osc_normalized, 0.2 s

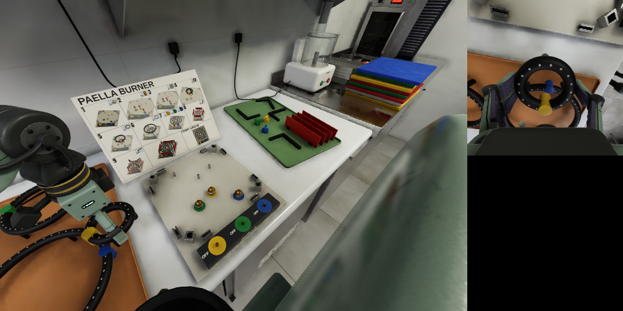R 539 40 108, 0 1 -100, -99 -15 0, 94. Base. Head -40 43. Camera 219 -54 488, 56 -47 -68, -64 -76 0

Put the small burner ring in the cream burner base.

[0.017, -0.256, 0.004, -0.008, 0.000, 0.374, -0.41, 0.000, 0.000, 0.000, 0.000, 0.000]
